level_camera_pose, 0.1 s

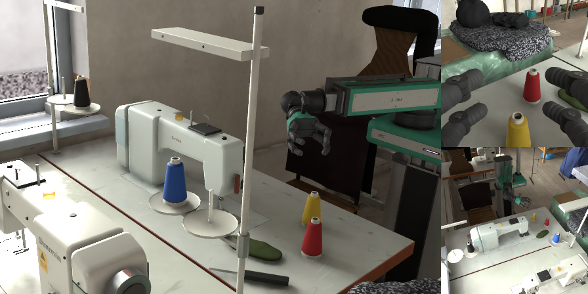R 282 520 1358, 14 22 -96, -99 0 -14, 55, tips 19 -35 146, 18 36 147, -18 35 147, -18 -35 146. Camera 735, 2 37 93, 100 -4 0
R570630590514522404401500486055t500500500i500500500m500500500r500500500

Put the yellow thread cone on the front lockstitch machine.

R570636589514521403401500486056t500499500
